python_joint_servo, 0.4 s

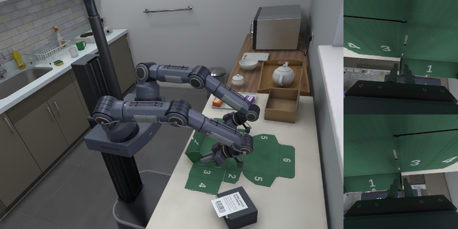R joints -4 89 -6 37 -5 112 12, 467 -116 48, -83 0 -56, 0 -100 0, 15. L joints -12 91 -32 38 18 112 2, 465 124 48, -83 0 -55, 1 -100 0, 16. Torso joints 579. Base. Camera 764 -940 899, -38 74 -55, 92 37 -14
right.servo_j([-0.078, 1.552, -0.102, 0.647, -0.079, 1.947, 0.214])
right.gripper.move(0.015)
left.servo_j([-0.208, 1.588, -0.565, 0.671, 0.306, 1.955, 0.036])
left.gripper.move(0.016)
torso.move(0.579)
base.move(0.000, 0.000, 0.000)

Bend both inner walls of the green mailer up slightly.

right.servo_j([-0.078, 1.552, -0.103, 0.649, -0.078, 1.945, 0.215])
right.gripper.move(0.040)
left.servo_j([-0.211, 1.585, -0.566, 0.676, 0.306, 1.949, 0.038])
left.gripper.move(0.040)
